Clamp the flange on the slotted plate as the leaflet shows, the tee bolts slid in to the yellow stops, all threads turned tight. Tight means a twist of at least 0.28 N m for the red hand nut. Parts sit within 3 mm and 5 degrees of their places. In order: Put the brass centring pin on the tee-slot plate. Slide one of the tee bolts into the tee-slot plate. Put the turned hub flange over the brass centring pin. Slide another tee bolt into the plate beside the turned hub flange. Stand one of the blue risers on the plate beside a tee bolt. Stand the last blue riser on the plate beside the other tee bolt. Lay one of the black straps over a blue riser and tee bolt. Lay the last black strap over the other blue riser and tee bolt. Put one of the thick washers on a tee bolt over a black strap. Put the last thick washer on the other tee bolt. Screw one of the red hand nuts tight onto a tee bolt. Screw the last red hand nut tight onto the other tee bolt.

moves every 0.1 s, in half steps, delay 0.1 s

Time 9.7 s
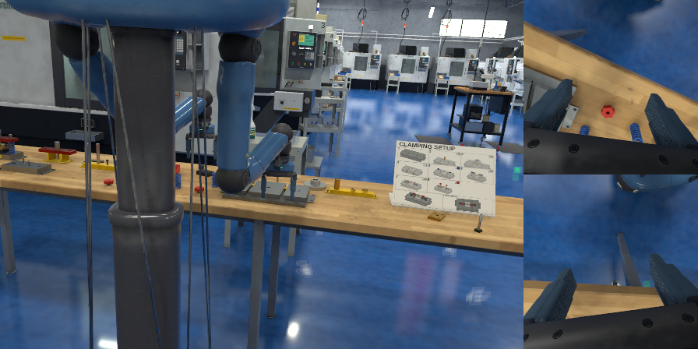C515 R519623617500600500400500496094e480586551 L444600664500600500400500496094e404565599

hold
B501498498
B505492492
B510483484
B515474477
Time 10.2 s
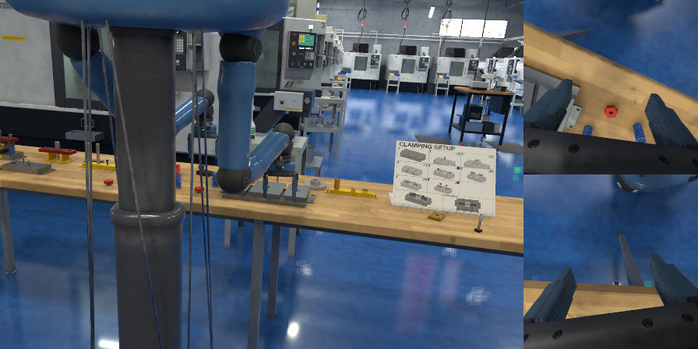C515 R521622617500600500400500498094e481586551 L447600664500600500400500498094e406565600

B520467470
B523460463
B526454458
B528449454
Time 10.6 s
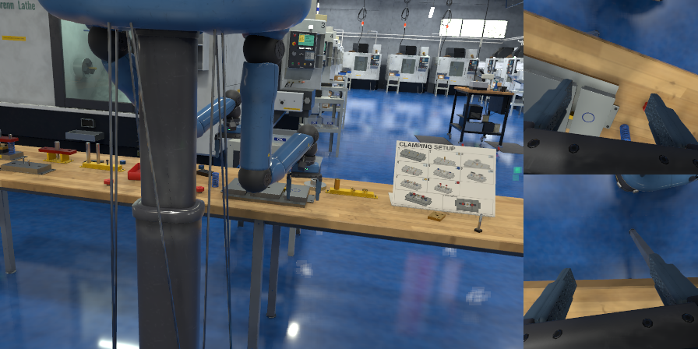C515 R545623617500600500400500508094e496586555 L477601672500600500400500508094e426566610

B530446450
B531444447
R502500498 B532442446
B532441446
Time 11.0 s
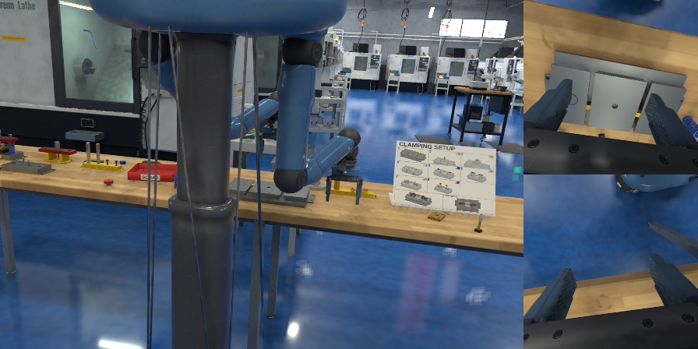C515 R586623610500600500403500525094e530586558 L528600676500600500403500525094e471565625

B532442446
B531445449
B529448452
B526453456
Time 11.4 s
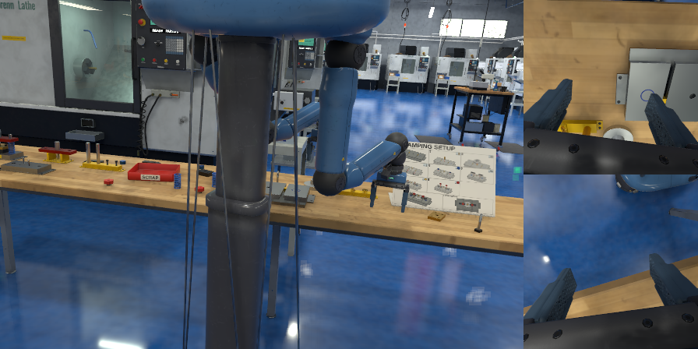C515 R618623600500600500408500539094e551586556 L570601673500600500408500539094e501565631

B523459461
B520466468
B516473474
B512480481
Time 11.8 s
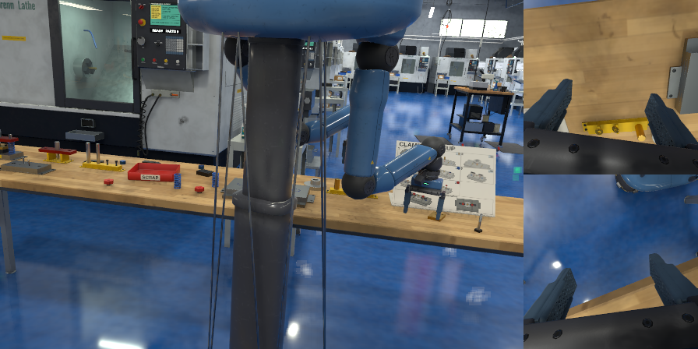C515 R642623588499600500413500549094e572586552 L603601666500600500413500549094e531565632

B507488489
B504496496
B506497494
B512492487
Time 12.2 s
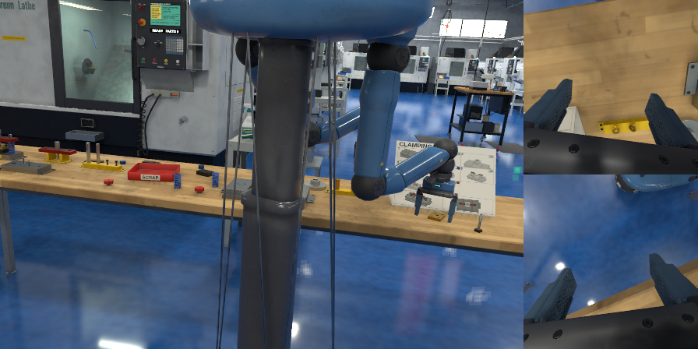C515 R648623584500600500414500551094e578586550 L611601664500600500414500552094e541565631

B520485479
B526480473
B530476468
B532474466
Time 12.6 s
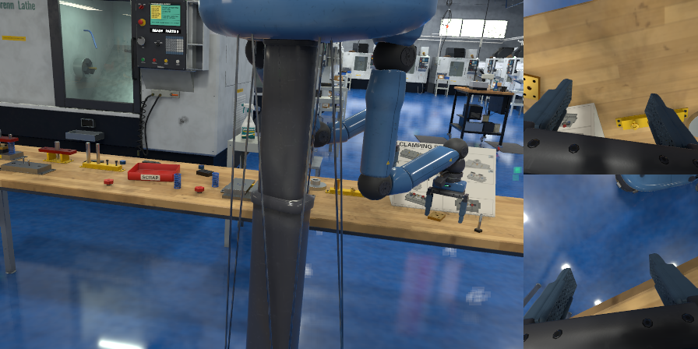C515 R658622580500600500418500557094e586586551 L627600662501600500418500557094e553565634

B531475467
B527479470
B523483474
B517487480
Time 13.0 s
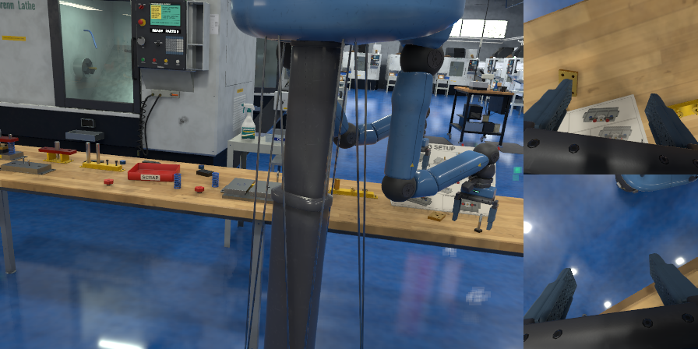C515 R678623571500600500425500566094e604586550 L656601657500600500425500566094e581565637

B510492488
hold
hold
hold
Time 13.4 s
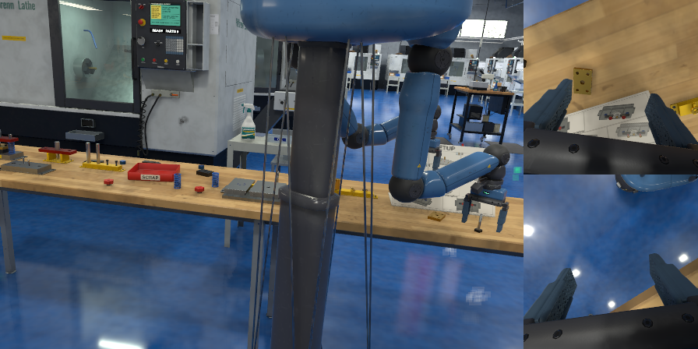C515 R681623569499600500426500567094e607586549 L661601655500600500426500567094e586565637

hold
hold
hold
L487508521500498500460
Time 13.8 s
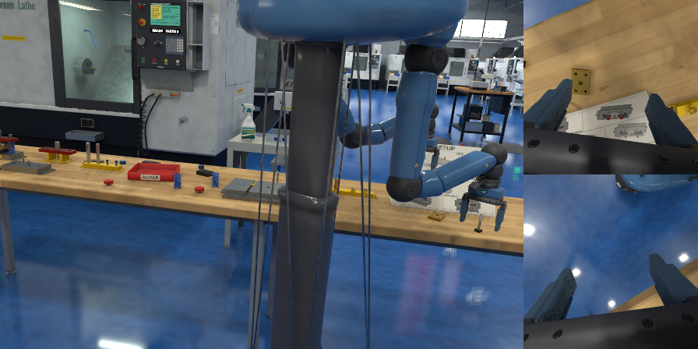C515 R680622569500600500426500567094e606586549 L659600655500600500426500567094e586565637

L464516542500496500460
L443522561500494500460
L429524575500492500500
L426528579500492500500
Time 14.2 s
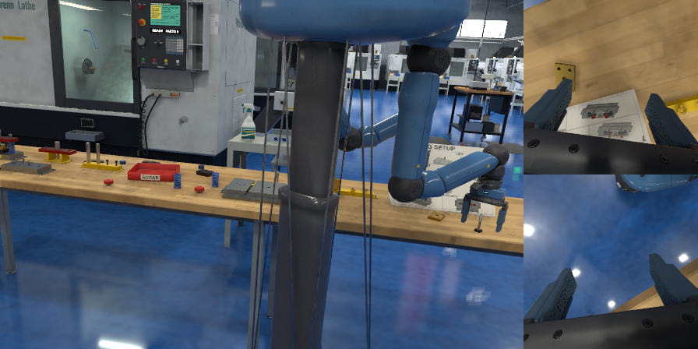C515 R681623569500600500426500567094e607586549 L651604665500600500424500565094e580569639

L430528579500492500500
L432528579500492502500
L432528579502492502460
L432528579502492500473
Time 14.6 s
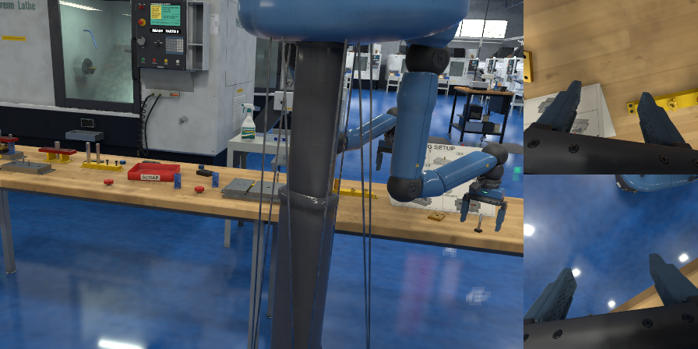C515 R681623569500600500426500567094e606586549 L634611685500600500419500559059e568575646

L430528579500492500500
L430528579500492500500
L430530579500494502500
L430528579502494502500
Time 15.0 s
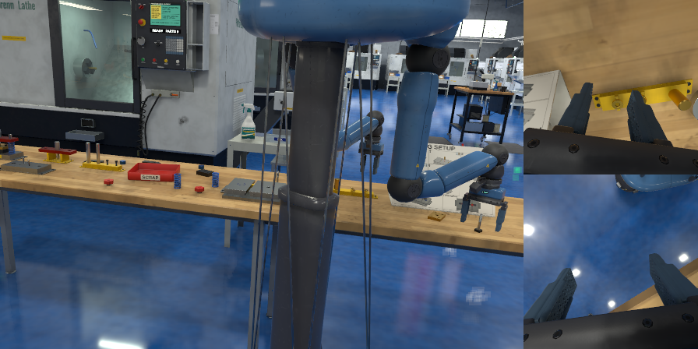C515 R680623569500600500426500567094e606586549 L620617701500600499417501555046e562576649

L432526579502492500500
L431528577500492500500
L433526573500492500500
L447520560502494500500
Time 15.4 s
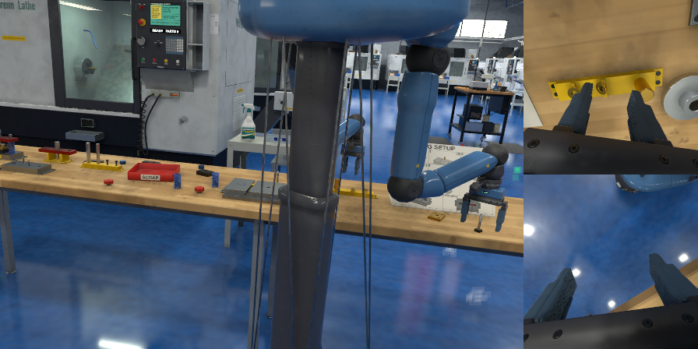C515 R681623569500600500426500567094e606586549 L605623718500600499414501550046e556576655

L462514544502496502500
L481506523
L494500506
hold
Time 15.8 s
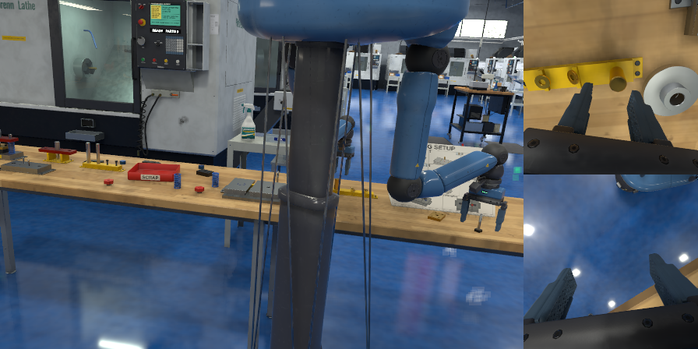C515 R680623570500600500426500567094e606586549 L598626726500600500412500548046e554575660

hold
hold
L500500500
hold
hold
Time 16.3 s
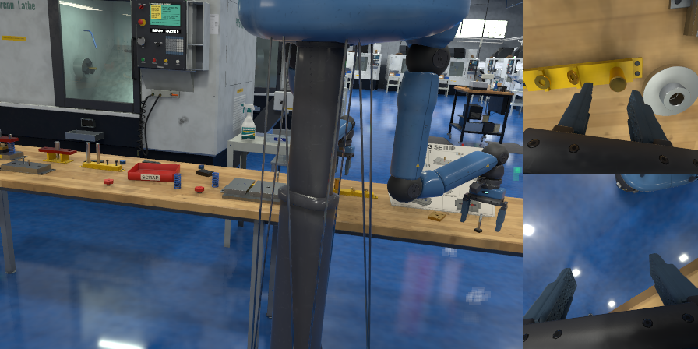C515 R680623569500600500426500567094e606586549 L598626726499600500412499548046e554575660

hold
L488514499500500498500
L480532499
L484542499
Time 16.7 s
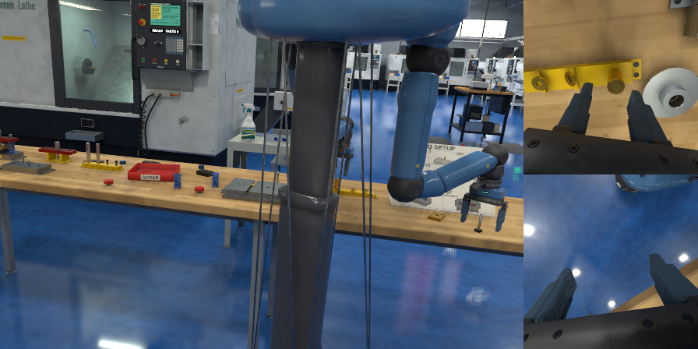C515 R681623569500600500426500567094e606586549 L596628726500600500412500548046e553575659

L494544498
L500542500
L502536500
L500520500
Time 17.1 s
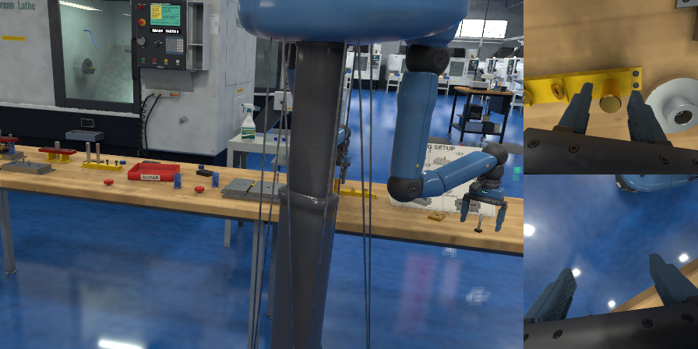C515 R680623569500600500426500567094e606586549 L595638726500600500412500548046e552576658

hold
hold
hold
hold
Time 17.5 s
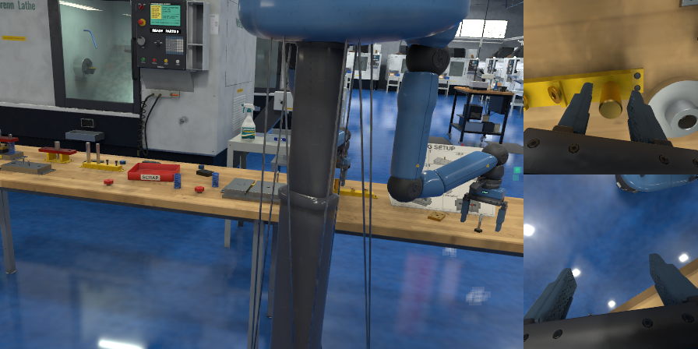C515 R680623569500600500426500567094e606586549 L595639726500600500412500548046e552576658

R500500500500500500460 L500498500500500500468
R500500500500500500460
R500500500500500500460
L500500500
hold
R500498500500500500460
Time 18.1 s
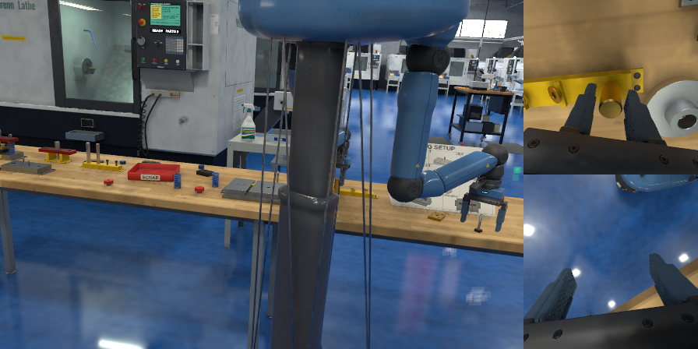C515 R681623569500600500426500567084e606586549 L595639726500600500412500548025e552576658

R500498500500500500460
R500500500500500500469
hold
hold
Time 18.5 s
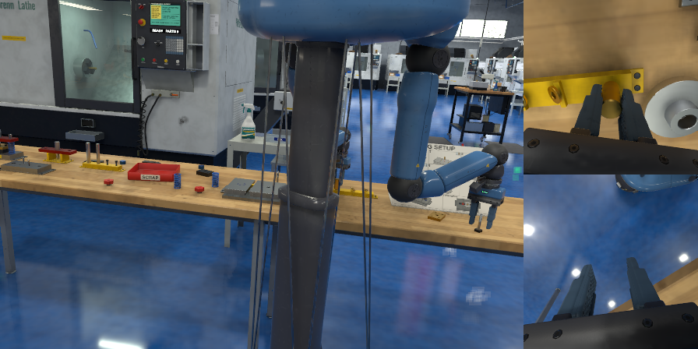C515 R681623570500600500426500567034e607586549 L595639726500600500412500548025e552576658

R500500502500498500500 L500496500
R511500520500486500500 L498476500
R524502541500474500500 L492450498500498500500
R537504560500460500500 L470434493502496500500
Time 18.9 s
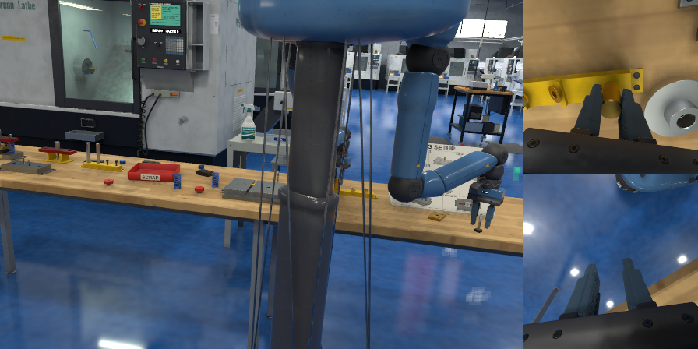C515 R681623571500600500423500564032e608586550 L595638726500600500412500548025e552576658

R545504574500448500500 L445430488502494500500
R548504580500444500500 L425440483502492500500
R548502582502444500500 L411454482502492502500
R548502584502444500500 L403472480502492502500
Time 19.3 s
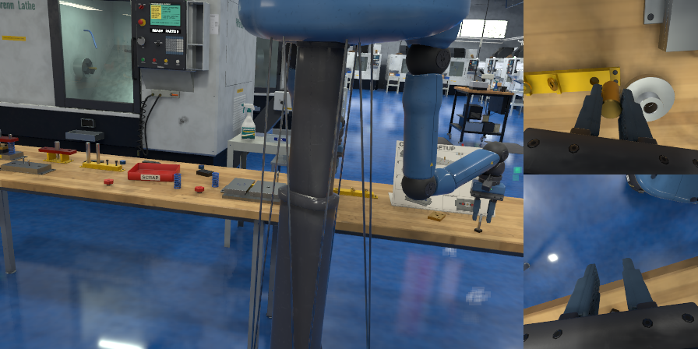C515 R691624587500600499405500532032e621585555 L584623724501600502410500544025e546579653

R548504584502444500500 L401484478504490502500
R548504582502444500500 L401490478504490502500
R548504582502444500500 L399492479504490500500
R550504582502446498500 L399492479504490500500
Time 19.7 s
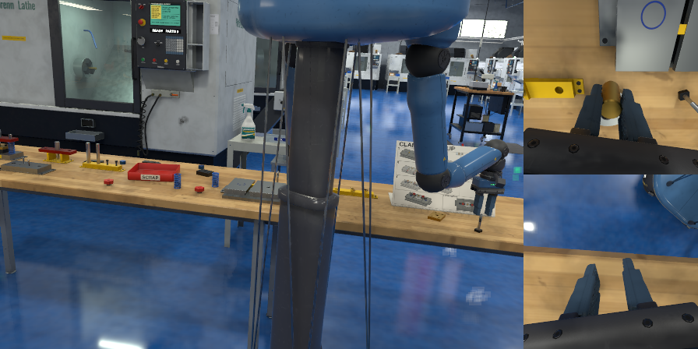C515 R701625605499600500401499490032e635581565 L562619719500600504407498538025e537583644

R545502576500448498500 L399490479504490502500
R535502560500458500500 L399490479504490502500
R524500541502472500500 L399490479504490502500
R513500519502486498500 L399490479504490502500
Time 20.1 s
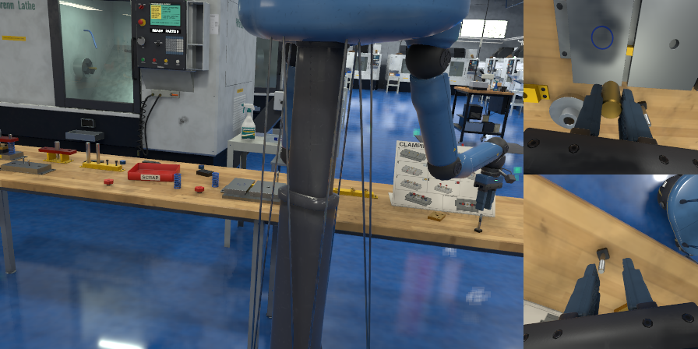C515 R711626622499600499412499453032e646574576 L540617715500600508405498530025e531585635

L405490480502490500500
L423492483502492500500
L445494488
R500500500 L472498495502498502500
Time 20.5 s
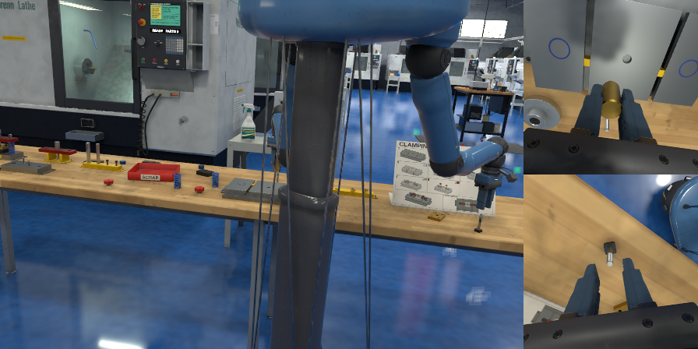C515 R713626624500600500415500448032e648573578 L520615710500600510403497524025e529586631

hold
hold
hold
hold
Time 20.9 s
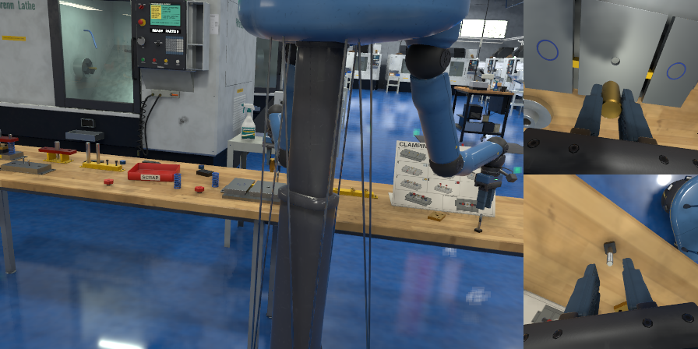C515 R713626624500600500415500448032e648573578 L517615710499599510403496523025e529586630

hold
hold
R498498498
hold
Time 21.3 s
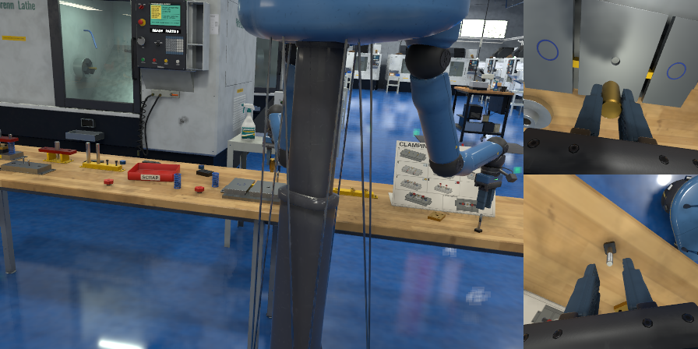C515 R713626624500600500415500448032e648573578 L517615710499599511403496523025e529586630

hold
hold
R502516502500498500500 L496518496494500498500
R502534506 L492540492490500498500
R500540504 L488552491488500499500
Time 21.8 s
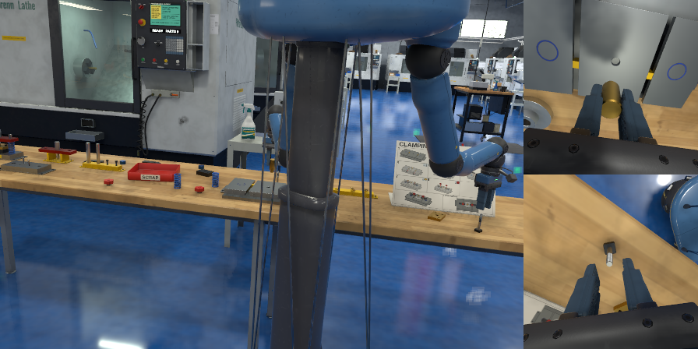C515 R713627624500600500415500447032e648573578 L517617710499600509403497523025e529586630

R500540502 L488554491488500499500
R500538500 L492544494492500498500
R500532500 L496532494496500500500
R500516498 L498522496
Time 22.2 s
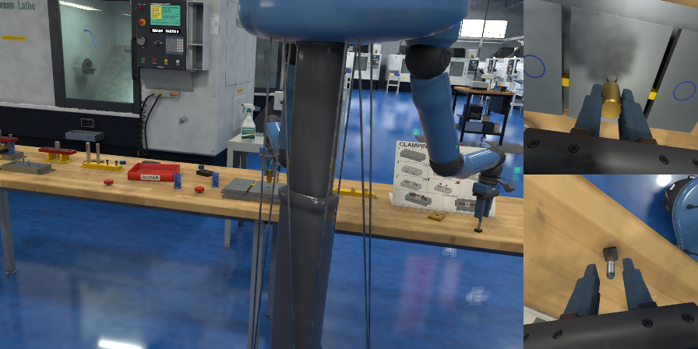C515 R713636625500600500415500447032e648573578 L514629708501600500403500523025e528586631

R500504498 L500518498
L500520500
L500520498
L500514498
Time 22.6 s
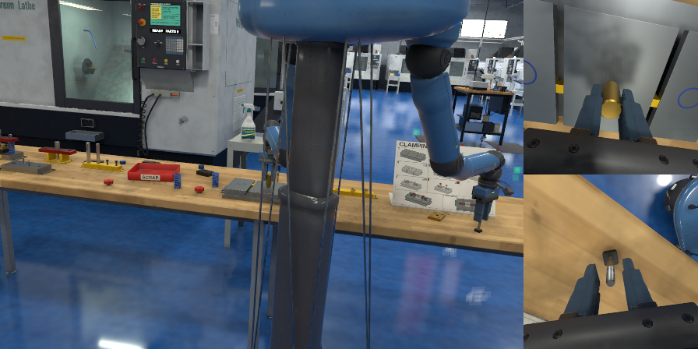C515 R713639625500600500415500447032e648572578 L514634708500600500403500523025e529586630

hold
L500500498498500500500
hold
R500498500500498500468 L500502498498500500540
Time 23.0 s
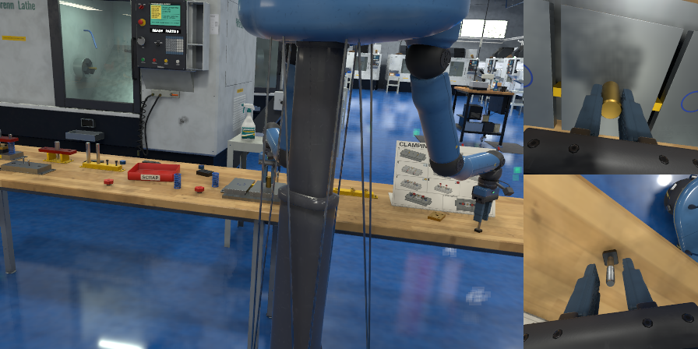C515 R713639625500600500415500447032e648573578 L514635708500600500403500523025e529586630

L500502498500500500540
L500502498500500500540
R500500500 L500500500500500498534
hold
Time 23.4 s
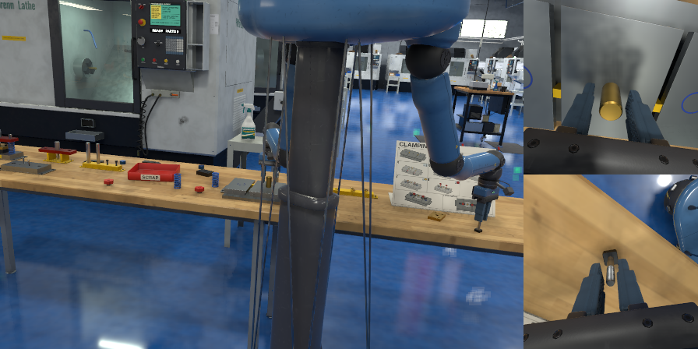C515 R713638625500600500416500446013e648573578 L514636707500600500403500523049e529586630

hold
R498496500500502500500 L500494500
R492476494500510500500 L500472500
R481452487500518500500 L502450502
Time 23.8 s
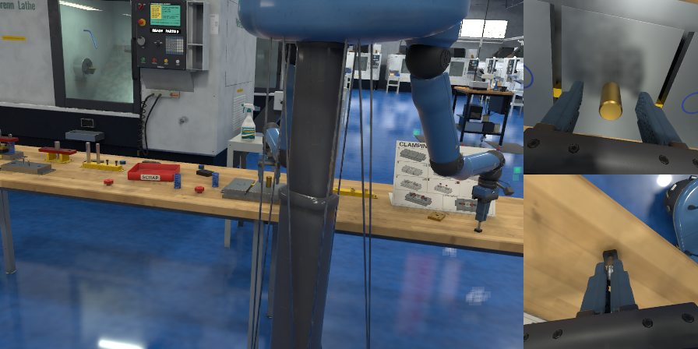C515 R713638625500600500415500447008e648573578 L514635708501600499403501523068e529586630

R463432476500534500500 L514452509
R446422466500548500500 L531466519500504500500
R432426459500558502500 L556484536500508500500
R426438453500566502500 L578498551500510500500
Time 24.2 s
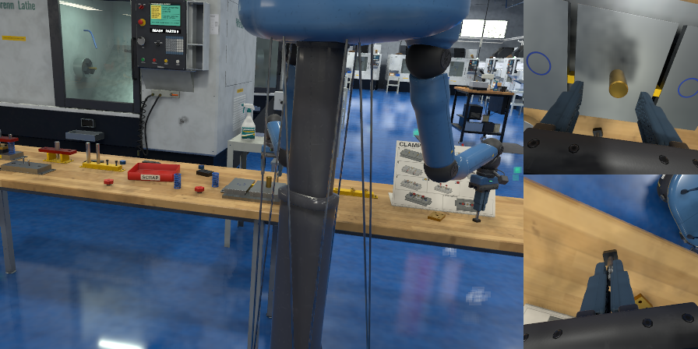C515 R705625620501600500405501469008e641577573 L518626710500600500403500524068e528585633

R420460450504576498500 L589502558500512500500
R416482448510582494500 L593502560500512500500
R411500446508582496500 L593502560500512500500
R413512446504578502500 L591502558502512498500
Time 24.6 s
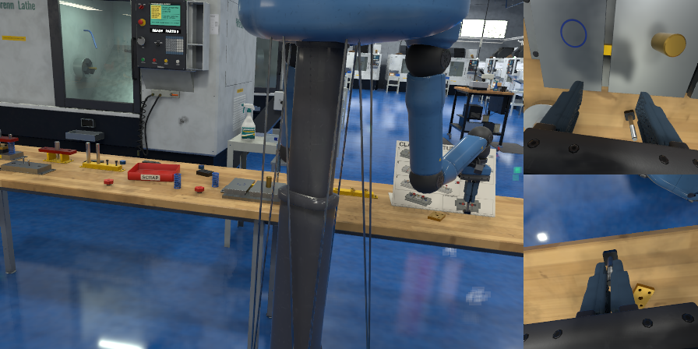C515 R688615609504600504403503524008e625584562 L536626722500600499405500532068e531584644

R430524455498562508500 L591502558502514498500
R455530470493540512500 L591504558500512498500
R479522487494520510500 L593512560500512500500
L589520556502512500500
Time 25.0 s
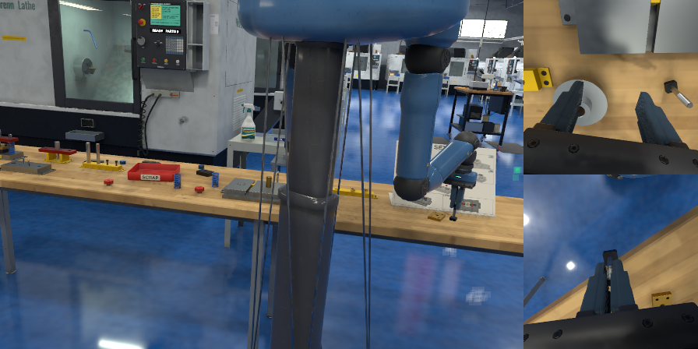C515 R673619600502600501424500565008e613586553 L556627734500600499409500541068e538579658

R500502500 L566526543502510498500
L539528526
L517518511
hold
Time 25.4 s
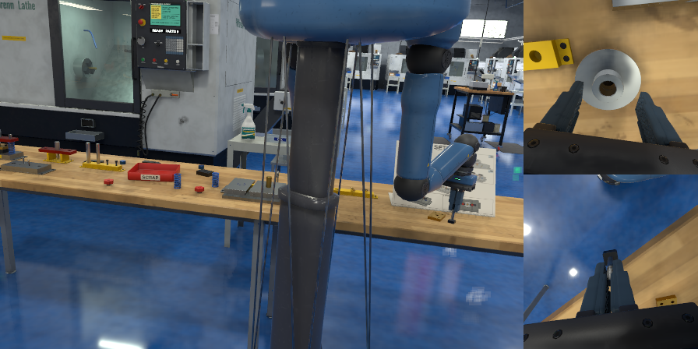C515 R673621600499600500426499567008e612586552 L572633744500600499412500547068e545572668

L498500500
L498500500500502500500
L500500500
hold
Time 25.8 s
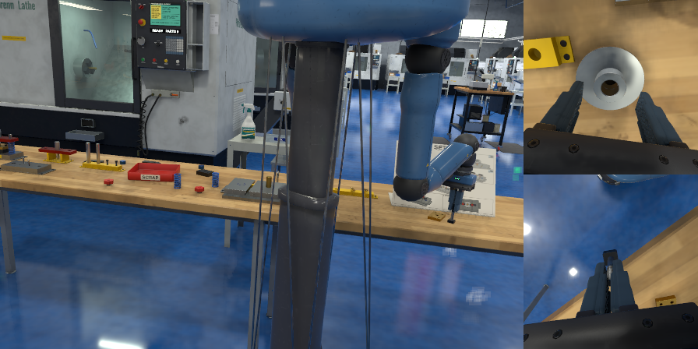C515 R672621599500600500426499567008e612586552 L572633744500600500412501548068e546572669

hold
hold
L500514500
L502530500
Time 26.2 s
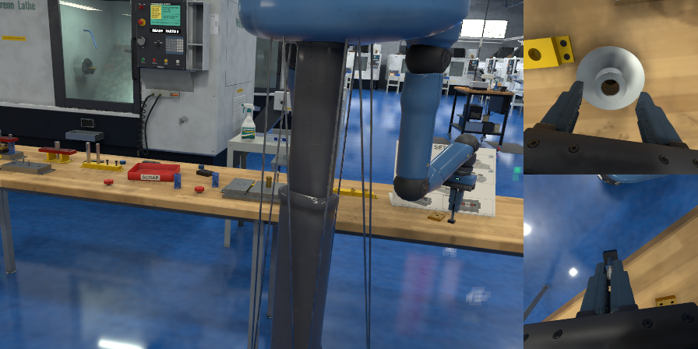C515 R672621599500600500426499567008e612586552 L572633744500600500412500548068e546572669

L502538502
L500536502
L500532500
L500528498
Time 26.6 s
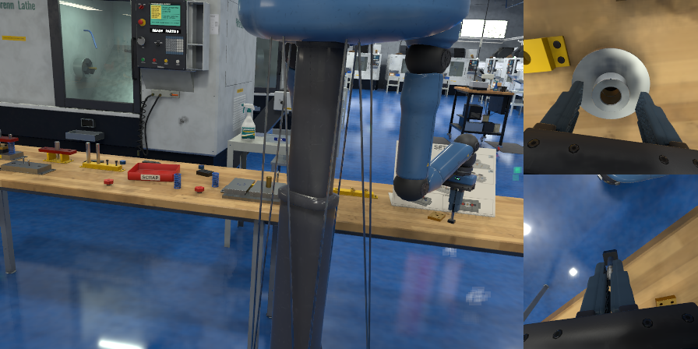C515 R672621599500600500426499567008e612586552 L572642745500600500412500548068e546571670

L500516498
hold
hold
hold
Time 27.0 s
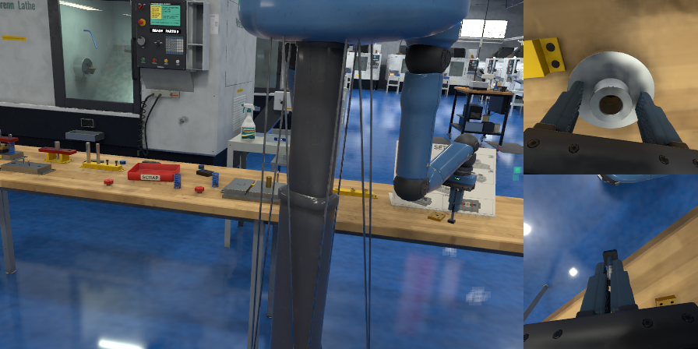C515 R672621599500600500426499567008e612586552 L572645745500600500412500548068e546571671

hold
L500500500500500500469
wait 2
L498498500
hold
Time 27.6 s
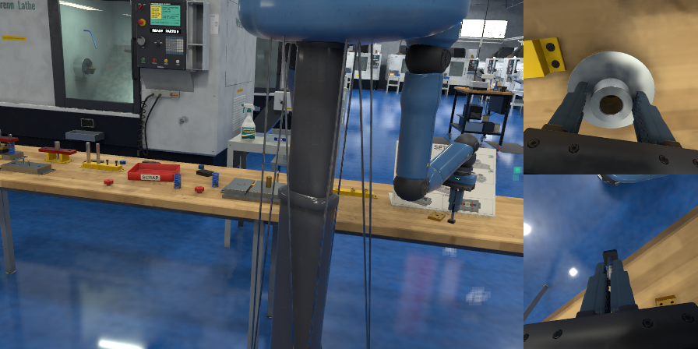C515 R672621599500600500426499567008e612586552 L572645745500600500412500548047e546571670

hold
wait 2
L502486498
L508460494
L518432489
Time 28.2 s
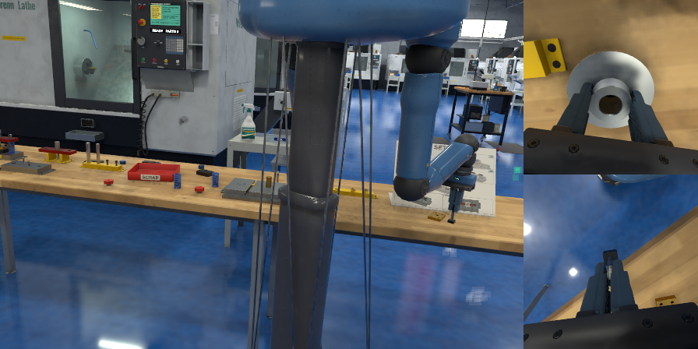C515 R672621600500600500426499567008e612586552 L572643744500600500412500548047e546571670

L529418477500498500500
L546418464
L564436449
L575456441
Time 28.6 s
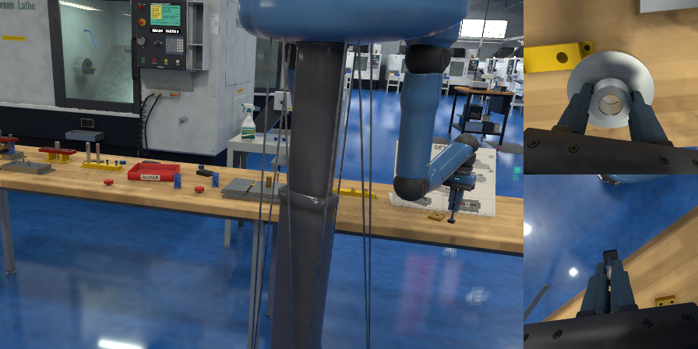C515 R672621600500600500426500567008e612586552 L582626737500600500412500547047e549574664

L579468440500498500500
L579472438
L579472438
L579472438
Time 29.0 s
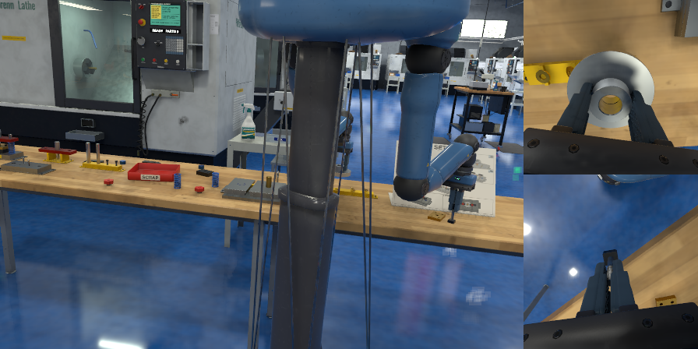C515 R672621600500600500426500567008e612586552 L598621725500600500411500546047e553575660

L579470438500498500500
L568474447
L550480462
L531488475
